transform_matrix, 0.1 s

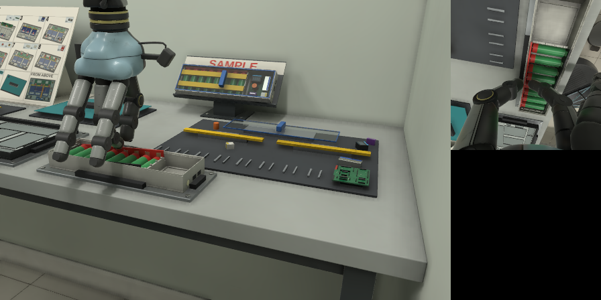R 553 145 61, 3 7 -100, -61 -79 -8, 8, tips 0 -17 176, 30 124 157, 0 15 179, -30 124 157. Base. Camera 467 -522 269, 37 86 -34, 92 -39 2
matrix: 0.794 -0.607 0.034 0.553 -0.608 -0.791 0.072 0.145 -0.017 -0.078 -0.997 0.061; gripper: 0.008; thumb: 0.000 -0.017 0.176; index: 0.030 0.124 0.157; middle: 0.000 0.015 0.179; ring: -0.030 0.124 0.157
base: 0.000 0.000 0.000

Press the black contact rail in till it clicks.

matrix: 0.958 -0.277 -0.066 0.563 -0.272 -0.959 0.074 0.116 -0.084 -0.053 -0.995 0.069; gripper: 0.000; thumb: 0.000 -0.011 0.176; middle: 0.000 0.009 0.179
